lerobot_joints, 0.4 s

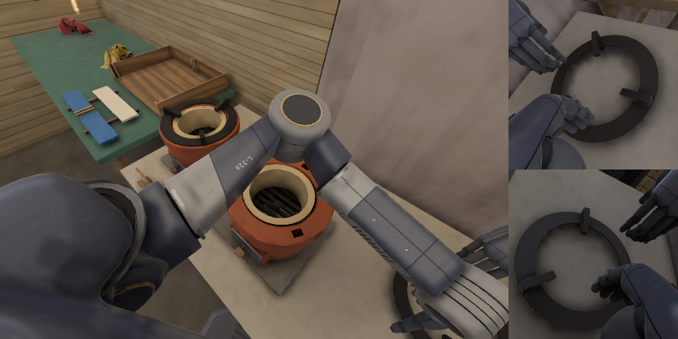R joints 52 85 -92 60 103 -105 -131, 474 -374 92, 12 -18 -98, -77 61 -21, 84, tips 15 -3 124, 21 96 126, 4 96 125, -12 97 122, -28 97 106. L joints -24 94 -104 86 70 -66 79, 288 -224 92, -20 8 -98, -75 62 21, 84, tips 15 2 124, 21 -96 126, 4 -96 125, -12 -97 122, -27 -96 107. Torso joints 465. Base. Camera 103 42 601, 56 30 -77, 48 -88 0
{"right_j1.pos": 52.2, "right_j2.pos": 84.8, "right_j3.pos": -92.1, "right_j4.pos": 59.7, "right_j5.pos": 102.9, "right_j6.pos": -104.9, "right_j7.pos": -131.0, "right_grip.pos": 87, "right_thumb_x.pos": 15.2, "right_thumb_y.pos": -2.7, "right_thumb_z.pos": 124.2, "right_index_x.pos": 20.6, "right_index_y.pos": 95.6, "right_index_z.pos": 125.7, "right_middle_x.pos": 4.2, "right_middle_y.pos": 96.0, "right_middle_z.pos": 125.5, "right_ring_x.pos": -12.2, "right_ring_y.pos": 96.6, "right_ring_z.pos": 121.5, "right_little_x.pos": -27.9, "right_little_y.pos": 96.7, "right_little_z.pos": 106.3, "left_j1.pos": -23.9, "left_j2.pos": 93.7, "left_j3.pos": -104.1, "left_j4.pos": 85.8, "left_j5.pos": 70.3, "left_j6.pos": -66.1, "left_j7.pos": 78.6, "left_grip.pos": 87, "left_thumb_x.pos": 14.9, "left_thumb_y.pos": 2.5, "left_thumb_z.pos": 124.3, "left_index_x.pos": 20.6, "left_index_y.pos": -96.4, "left_index_z.pos": 125.8, "left_middle_x.pos": 3.7, "left_middle_y.pos": -95.9, "left_middle_z.pos": 125.5, "left_ring_x.pos": -12.1, "left_ring_y.pos": -96.8, "left_ring_z.pos": 121.8, "left_little_x.pos": -27.3, "left_little_y.pos": -96.0, "left_little_z.pos": 106.6, "t1.pos": 464.7, "forward.pos": 0.0, "left.pos": 0.0, "turn_left.pos": 0.0}

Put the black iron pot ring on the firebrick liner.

{"right_j1.pos": 51.6, "right_j2.pos": 85.0, "right_j3.pos": -92.0, "right_j4.pos": 59.8, "right_j5.pos": 103.0, "right_j6.pos": -104.9, "right_j7.pos": -130.2, "right_grip.pos": 87, "right_thumb_x.pos": 15.1, "right_thumb_y.pos": -2.6, "right_thumb_z.pos": 124.2, "right_index_x.pos": 20.6, "right_index_y.pos": 95.8, "right_index_z.pos": 125.6, "right_middle_x.pos": 4.2, "right_middle_y.pos": 96.0, "right_middle_z.pos": 125.5, "right_ring_x.pos": -12.1, "right_ring_y.pos": 96.2, "right_ring_z.pos": 121.5, "right_little_x.pos": -27.2, "right_little_y.pos": 96.4, "right_little_z.pos": 106.3, "left_j1.pos": -22.8, "left_j2.pos": 93.8, "left_j3.pos": -104.1, "left_j4.pos": 87.0, "left_j5.pos": 70.1, "left_j6.pos": -65.7, "left_j7.pos": 78.8, "left_grip.pos": 87, "left_thumb_x.pos": 14.9, "left_thumb_y.pos": 1.9, "left_thumb_z.pos": 124.3, "left_index_x.pos": 20.5, "left_index_y.pos": -96.3, "left_index_z.pos": 125.8, "left_middle_x.pos": 3.8, "left_middle_y.pos": -96.1, "left_middle_z.pos": 125.5, "left_ring_x.pos": -12.6, "left_ring_y.pos": -96.7, "left_ring_z.pos": 121.8, "left_little_x.pos": -27.8, "left_little_y.pos": -97.3, "left_little_z.pos": 106.3, "t1.pos": 464.7, "forward.pos": -12.0, "left.pos": -38.4, "turn_left.pos": -0.4}
